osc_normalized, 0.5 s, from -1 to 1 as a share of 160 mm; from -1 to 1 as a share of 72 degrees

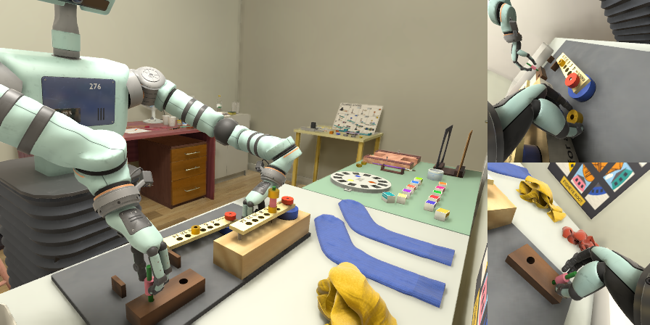R 591 -162 75, -1 2 -100, 100 -8 -1, 22, tips 13 22 104, 20 57 105, 6 57 105. L 562 175 28, 0 -1 -100, 9 100 -1, 17, tips 13 -18 105, 13 -60 105, 6 -37 62. Camera 923 -402 369, -55 80 -25, 82 58 4

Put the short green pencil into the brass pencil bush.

[0.000, 0.002, -0.026, 0.000, 0.000, 0.000, 0.77, 0.002, 0.038, 0.000, 0.000, -0.043, 0.000, 0.000, -0.043, 0.000, 0.002, -0.001, -0.019, 0.000, 0.000, 0.000, 1.00, 0.001, -0.029, -0.008, 0.006, 0.033, -0.008, 0.000, 0.000, 0.000]
